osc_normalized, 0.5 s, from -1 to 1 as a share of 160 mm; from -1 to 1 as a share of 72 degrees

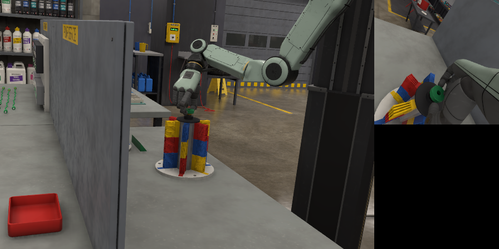R 167 -481 216, 1 -1 -100, 98 21 0, 26, tips 22 25 129, 22 88 131, 8 52 90, -13 48 80. Base. Camera 1351 322 510, -81 -55 -23, -57 82 7

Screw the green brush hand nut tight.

[0.002, 0.001, 0.002, -0.002, 0.002, 0.104, 0.95, 0.001, 0.022, -0.008, 0.007, -0.046, -0.013, 0.000, -0.003, -0.017, 0.000, -0.001, -0.011, 0.000, 0.000, 0.000]
